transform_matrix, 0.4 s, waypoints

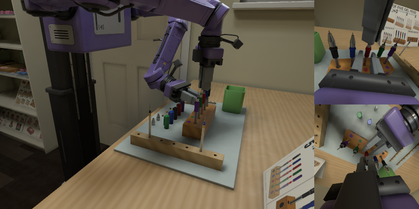R 528 -62 152, 0 0 -100, -61 79 0, 12. L 518 -59 95, 93 -30 -21, -30 -95 0, 24. Base. Camera 630 -701 333, -36 86 -37, 92 39 2
right matrix: -0.791 -0.611 -0.002 0.528 -0.611 0.791 0.001 -0.062 0.001 0.002 -1.000 0.152; gripper: 0.012
left matrix: 0.196 -0.304 0.932 0.518 -0.063 -0.953 -0.297 -0.059 0.979 -0.001 -0.206 0.095; gripper: 0.024
base: 0.000 0.000 0.000

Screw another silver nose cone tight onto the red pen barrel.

right matrix: -0.792 -0.610 -0.002 0.528 -0.610 0.792 0.002 -0.062 0.000 0.002 -1.000 0.144; gripper: 0.000
left matrix: 0.196 -0.304 0.932 0.524 -0.063 -0.953 -0.297 -0.061 0.979 -0.001 -0.205 0.095
